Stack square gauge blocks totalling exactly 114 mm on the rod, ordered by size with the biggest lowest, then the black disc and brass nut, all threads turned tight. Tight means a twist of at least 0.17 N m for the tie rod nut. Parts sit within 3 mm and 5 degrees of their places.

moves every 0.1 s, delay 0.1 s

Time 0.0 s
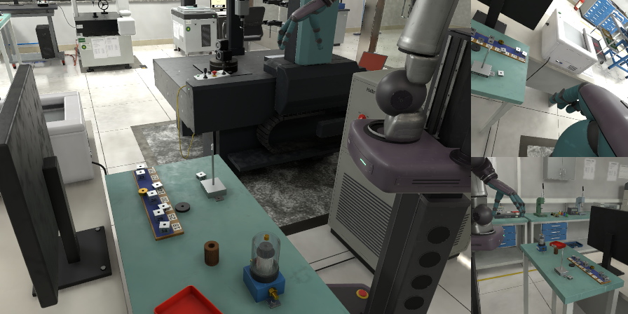C528 R551552536500600500400500497096t515488623i521606624m504606625r487607622l472604602e613480462

hold
B505499500
B516496500
B526493500
B527493500
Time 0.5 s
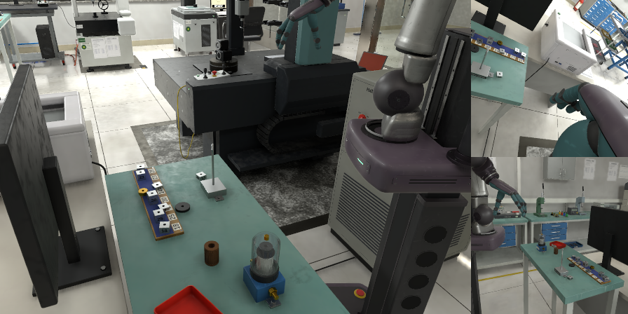C528 R548551536500600500400500497096t515488623i521606624m504606625r487607622l472604602e611480463

B517496500
hold
hold
hold
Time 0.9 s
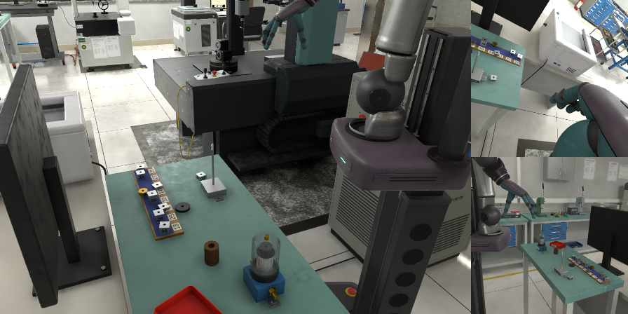C528 R540552538500600500400500497096t515488623i521606624m504606625r487607622l472604602e603480464

hold
hold
hold
hold
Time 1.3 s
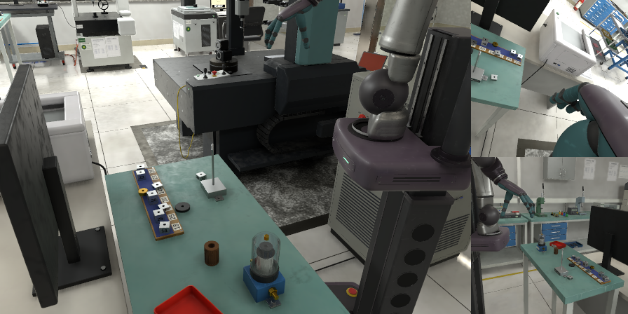C528 R541552538500600500400500497096t515488623i521606624m504606625r487607622l472604602e604480464

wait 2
Rr500497501
Ri501500500m501500500r500476499l501488505
Ri502500500m502500500r501442481l505457504
Rr502439455l507437481
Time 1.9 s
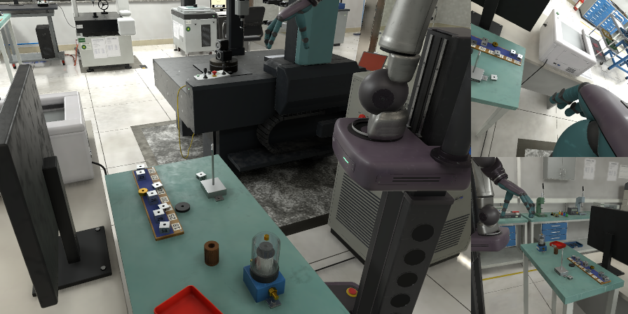C528 R541552538500600500400500497096t515488623i521606624m504606625r487600623l472602603e603480464

Ri502500500r502460450l506449455
Rr502487466l502476457
Rl500497475
Rl500500494
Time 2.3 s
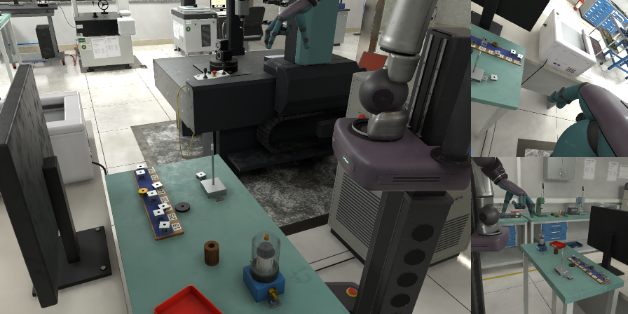C528 R541552538500600500400500497096t515488623i524605624m506606625r489540573l479538569e603480464

R498501499t500508501i500489501m500492500r500501495l501501496
R493504495499499500500t500512501i500485501m500488500l501501497
R485508489499498500500t500513501i500486500m500488500
R473516480498497499500t500512500i500489500m500488500
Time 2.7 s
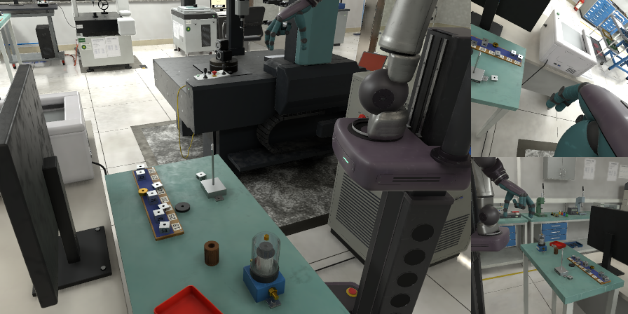C528 R540552537500600500400500496083t515497624i524593626m506597625r490540567l479539560e603480464

R462522471497496499500t500513500i500488500m500488500
R453527465496495499500t500513500i500487500m501488500
R449529462495494499500t500513500i500488500m501488500
R447530460495494499500t500511500i500495500m500488500
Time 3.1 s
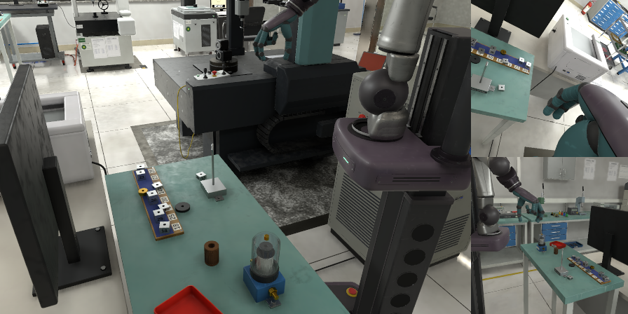C528 R527559527501600496400501492054t515512624i524578625m506583625r490540566l479539560e601479466

R446531460495494499500t500509500i500495500m500493500
R446531460496494499500t500502500i500497500m500495500
R447531460496495500500t500502500i500497500m500497500
R447531460495495500500t500503499i500498499m500497499r500500499
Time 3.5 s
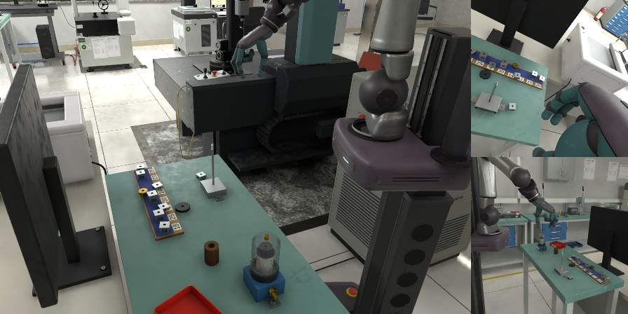C528 R510569514504600491401502485037t515520624i524572625m506574625r490540566l479539560e591479469

R447531460495494500500t500501500i500499500m500499500
R447531460495494499500t500505499i500497499m500497499
R447531460495494499500t500499500i500500501m500500501
R447530460495494500500t500500501
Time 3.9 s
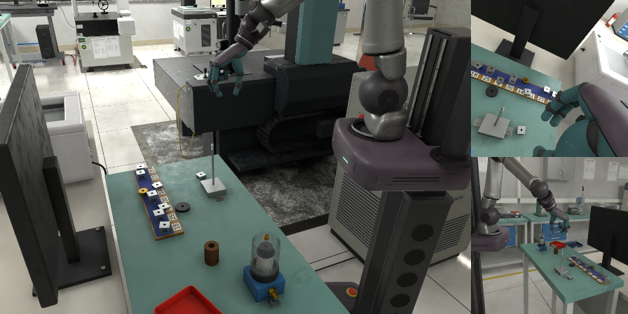C528 R493580500506599486402503478032t515523624i524570625m506571625r490540566l479539560e575481470

R447530460495494500500t500498501
R447530460496495500500
R447531460496495500500
R448532460496495500500e449526496
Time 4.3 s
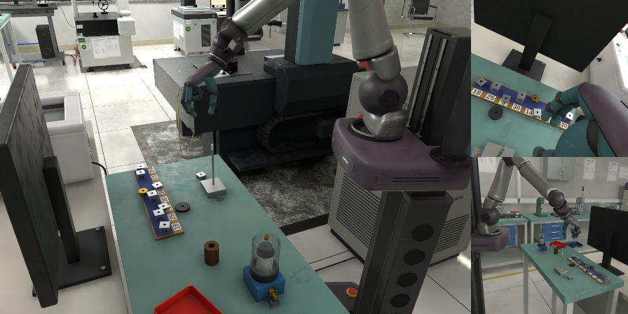C528 R475590487508598481404503472034t515522625i524571626m506572626r490540566l479539560e559486470

R450535461495495500500e449530496
R451538463495494500500
R454543465495494500500
R457548469495494499500
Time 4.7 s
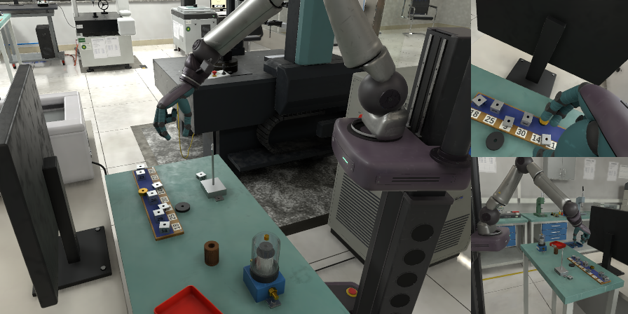C528 R458601473511597477406502465034t515522625i524571626m506572626r490540566l479539560e542495469

R463553472495494499500
R470558479494493499500
R479557485495494500500e461549510
R488547492496495500500
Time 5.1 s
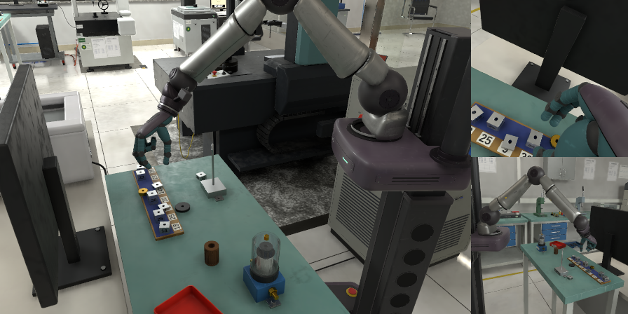C528 R446619464515595472409502458034t515522625i524571626m506572626r490540566l479539560e526510470

R495533496497497501500
R499518500498498501500
hold
hold
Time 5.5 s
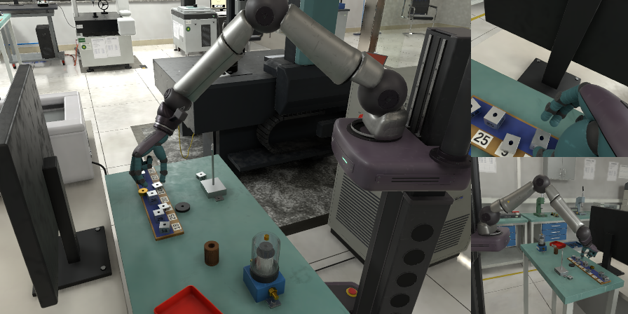C528 R444630462515594470411500455034t515522625i524571626m506572626r490540566l479539560e519520473

R501500500500500500500
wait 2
R499504499
R498510498
R497518498
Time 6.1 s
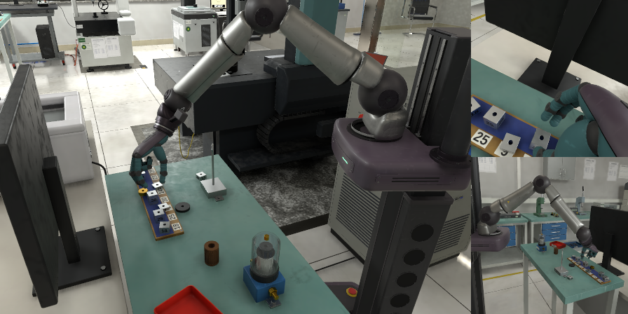C528 R444630462515594470411500454034t515522625i524571626m506572626r490540566l479539560e518521473

R498523499
R499524500
R500522500t500504500i500496500m500497500
R500516500t500506500i500493500m500494500
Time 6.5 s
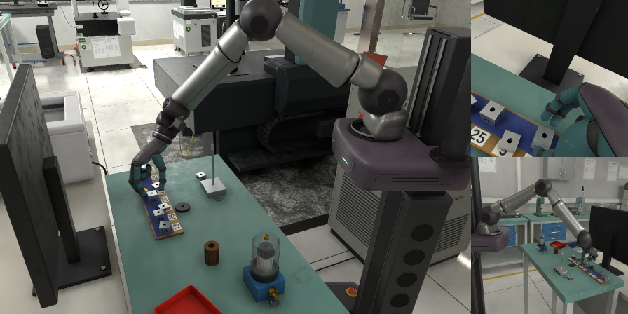C528 R443637462516594470411500454034t515522625i524571626m506572626r490540566l479539560e516526474

R500510500t500506500
R501505500t500506500i500495500m500494500
Rt500504499i500497499m500498499
Rt501515496i499492498m500494497r500500498l500500498
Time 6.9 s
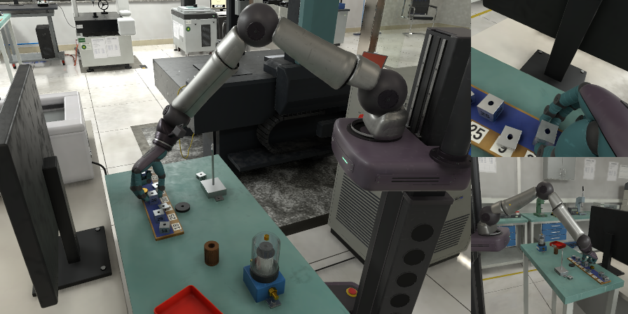C528 R443642461516594470411500454023t515527625i524565626m506566626r490540566l479539560e514529475

Rt502523492i498488496m499490495r500500497
R501494501t502521493i498489496m499491496l501500497
R501486501t502521493i498488496m499489496r500500497
R503469501500501500500m500490496r500500497l501501498e509480492
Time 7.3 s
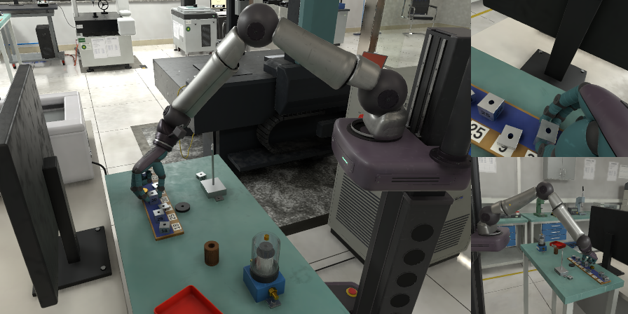C528 R443642461516594470411500455020t515530624i524564626m506565625r490540563l479539557e514529475

R506452502l500500498e516469490
R513439506500502500500t502520494r500500497l500500498e525458490
R521434511i499489497m499491497l500500498e531453494
R532437517500502500500t502519494r500501497l500501498e536452497
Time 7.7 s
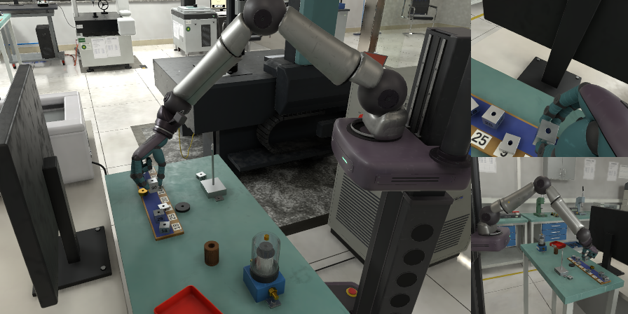C528 R444629462515594470410500456020t515529624i524564625m507565625r490540560l479540555e519520473

R542444522500502500500t502518494i499490497l500501498
R551454527t502517495m500492497l500501498
R557462530t502516495i498491497r500501498
R560470531500501499500t502515495m500493497
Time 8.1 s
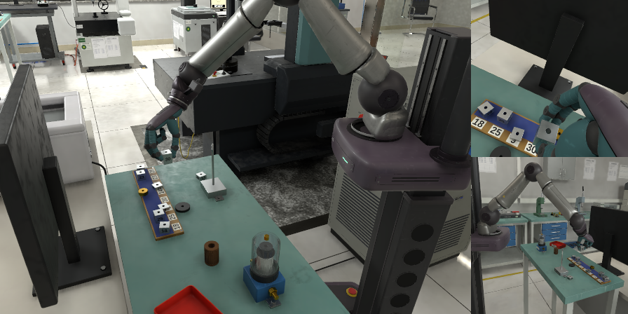C528 R456611469514594469409500458020t515529624i524564626m506565625r490541558l478541552e532504473

R560475531t502515496r499501499l500501499
R551482526499502499500r499502499
R539488520t503518495
R524494512t503519494i499491497m500492497
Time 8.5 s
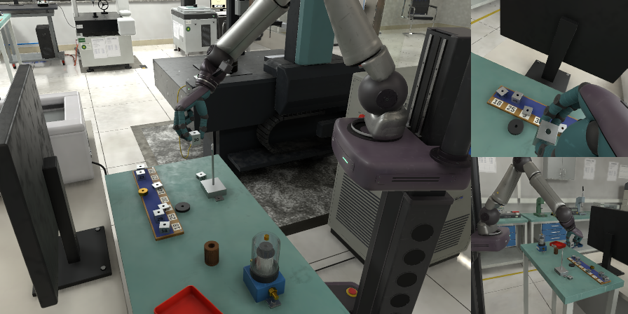C528 R474602479514594469409500459020t514528624i523563625m506564625r490542556l478542551e545493476

R513498506500500500500
hold
R502499501i499490497
hold
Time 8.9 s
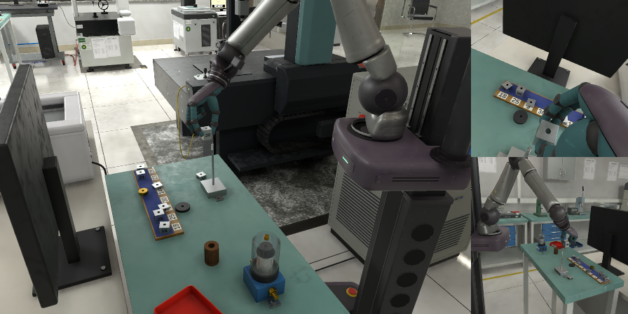C528 R480601482514594468408500460020t515529624i524564625m507564625r490543556l478542551e549491477

hold
hold
R501499500
R502499500
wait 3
R507499498501502500500
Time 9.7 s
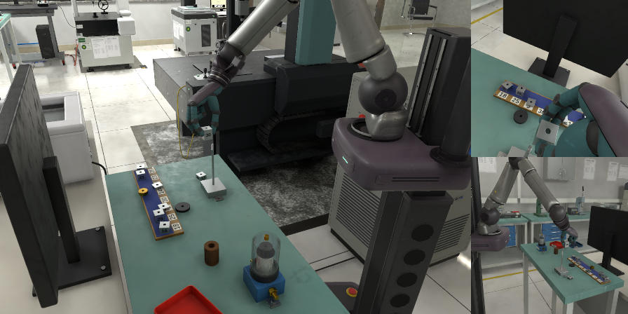C528 R480601482514594469408500460020t515529624i524563625m507564625r490543556l478542551e549491477

R512501496501504499500
R515505495501504499500
R513509496501503499500e502499495
R508510498501502500500
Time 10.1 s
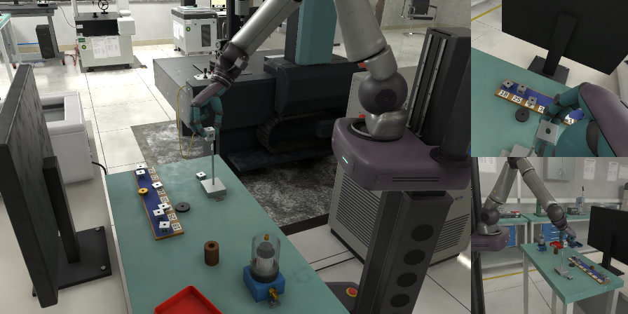C528 R483601481513594469407501463020t515529624i524563625m507564625r490543556l478542551e551490476

R503508499
R501506500
R501505500
hold
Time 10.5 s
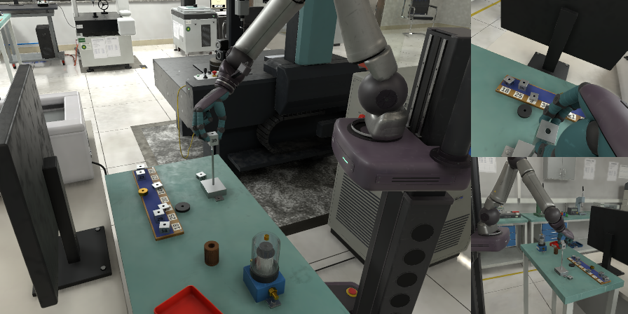C528 R485604480513594470407501464020t515529624i524563625m507564625r490543556l478542551e550491475

hold
hold
hold
R503504500501500504500t504518495m499493498
R505509499502500506500
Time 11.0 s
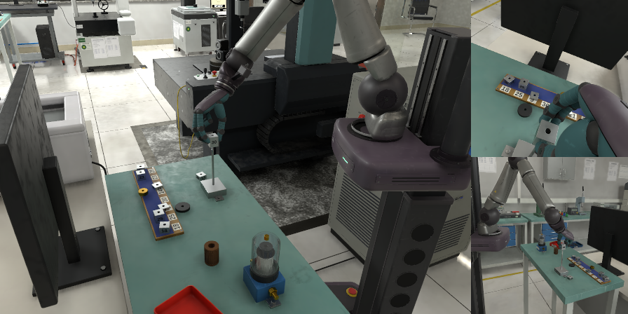C528 R485605480513594470407501464020t515529624i524563625m507564625r490543556l478542551e550491475

R504512499
R503512500501500501500
R502509500
Rt503516495i498490497
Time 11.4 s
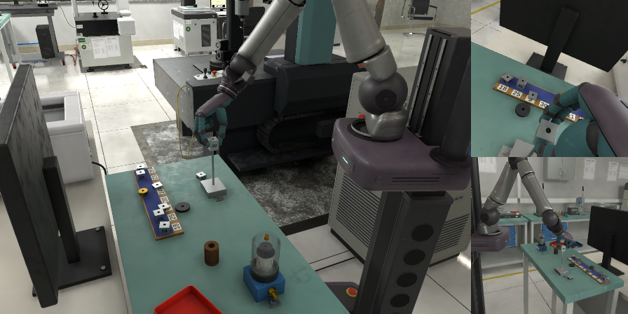C528 R485608480508595471407497465020t516529624i524564626m506565626r490543556l478542551e549491477

Rt502515495
hold
hold
R501504500499500498500
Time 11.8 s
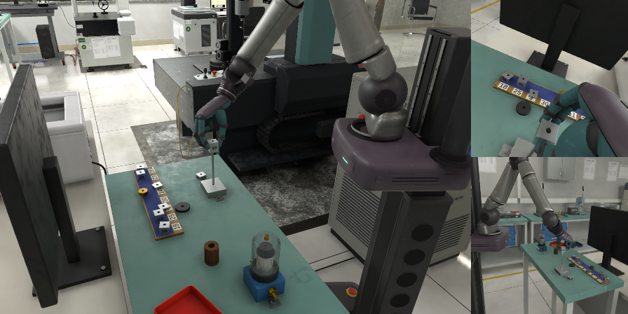C528 R485610480509595471407498465020t515529624i524564626m506565626r490543556l478542551e548492477

R500511501498500496500t503517495m500492497
R500523501498500496500t503518495i498489497
R500534501499500497500m499491497
R501542500
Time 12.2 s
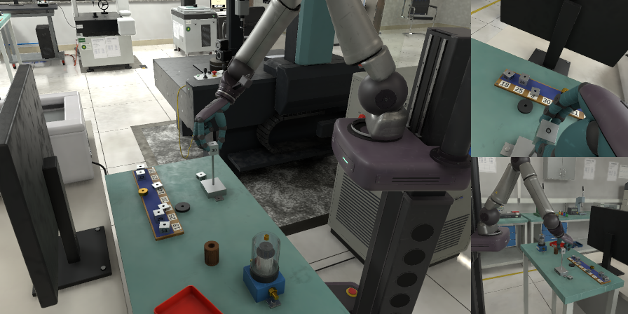C528 R485613480512595470407500465020t515529624i524564626m507565626r490543556l478542551e545494478

R501547500t503517495m499492497
R501547500
R501545500t502516495i499490497m500493497e471530513
R502537500t502515495
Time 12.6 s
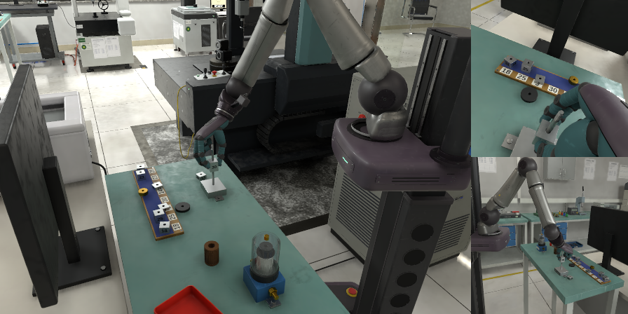C528 R485627480513594469407501464020t516529624i523564626m506564625r490543556l478542551e535502483

R502527500t501511497i499493498m500495498
R502516500t500504499i500498499m500498499
R502509500t500499500i500501500m500501500
Rt500497500i500503500m500503500
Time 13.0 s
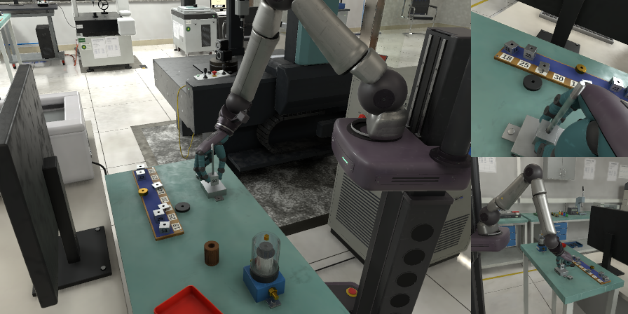C528 R485638480513594469407501464021t516529624i524564626m506565625r490543556l478542551e529509485

Rt501495500i499505500m500505500
Rt500494500i499507500m500506500r500498504l501498503
Rt500496500i500505500m500504500r500499504l500499503
Ri501502500m500501500r500498507l501498505
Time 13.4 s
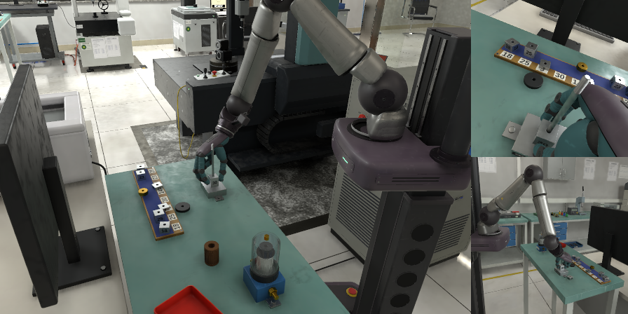C528 R485639480513594470407501465030t516524624i523570626m506570626r490542556l478542551e528510486

Rl500499503
R499498504r500500504l500500502
R497495510r500500502l500500502
R490489520m500501500r500500502
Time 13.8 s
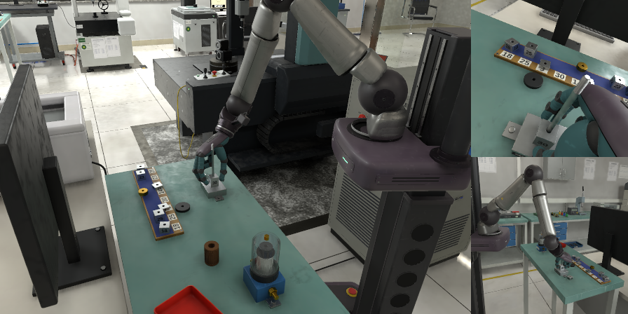C528 R485639480513594470407501465034t516522624i524572626m506571625r490541563l478540556e528510486

R480482530500499500500r500500502
R467476533r500500502l501500502
R454472529499498500500
R443471521e488512495
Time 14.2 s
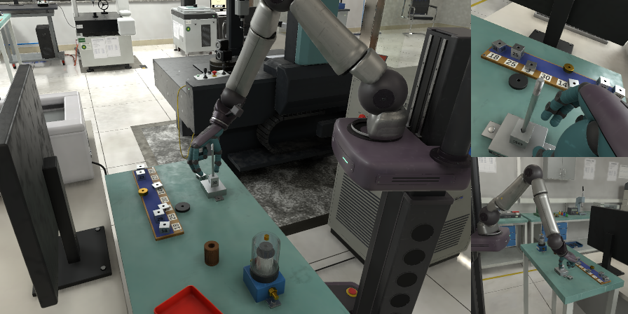C528 R479634488513594470407501464035t516522624i524572626m506572626r490541565l478540558e529510487

R436471514500498500500l500499501e484516492
R433473508500498501500e481521491
R431476504
R430484501500498501500
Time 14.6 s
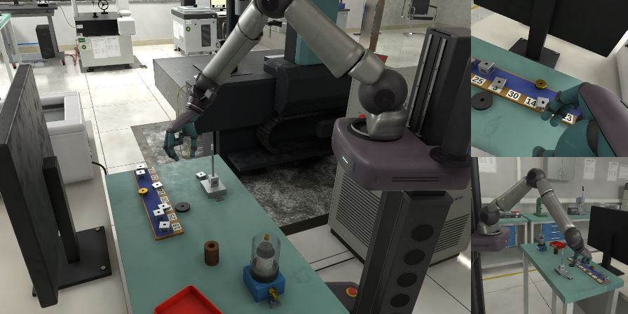C528 R459625494514594469408501462035t516522624i524572626m506572626r490541566l478539560e525515485

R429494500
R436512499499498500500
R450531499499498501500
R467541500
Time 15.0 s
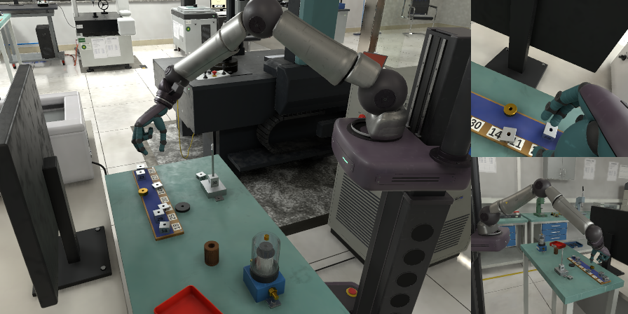C528 R436622494515594469409501460035t516522624i524572626m506572626r490541566l478539560e516528485

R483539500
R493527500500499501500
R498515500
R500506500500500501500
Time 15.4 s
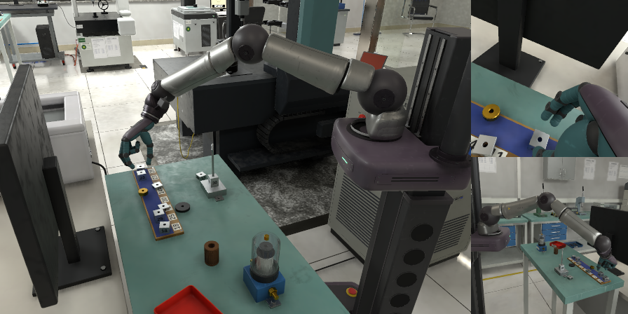C528 R427635493515594469409501458035t516522624i524572626m506572626r490541566l478539560e511543489

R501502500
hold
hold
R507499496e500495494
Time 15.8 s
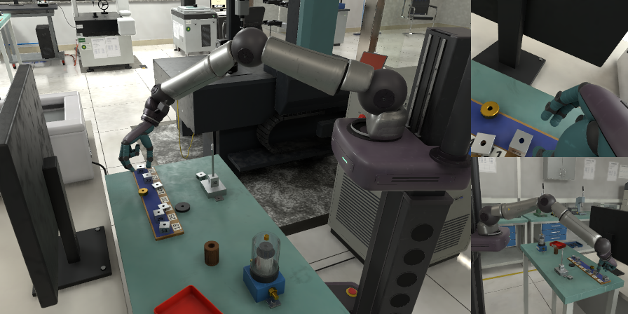C528 R427636493514594469409500458035t516522624i524572626m506572626r490541566l478539560e511544489

R513499491
R518499487
R519499486500499500500
R514499490
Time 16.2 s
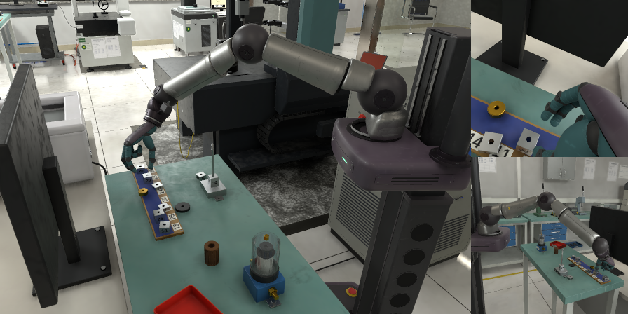C528 R430636492514594469409500458035t516522624i524572626m506572626r490541566l478539560e511541487

R508499494
R504499498
hold
hold
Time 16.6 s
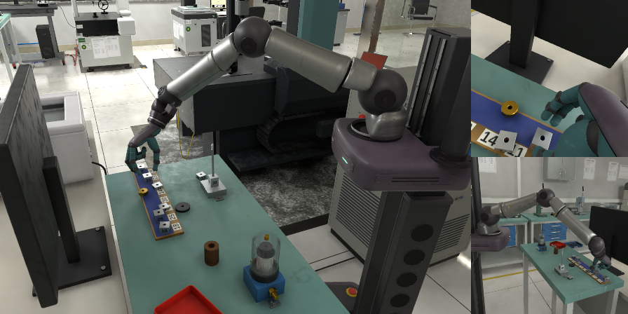C528 R433636489514594469410500457035t516522624i524572626m506572626r490541566l478539560e512537486

R501504500
R501510500
R501515500
R501516500t499505500i500494500m500495500
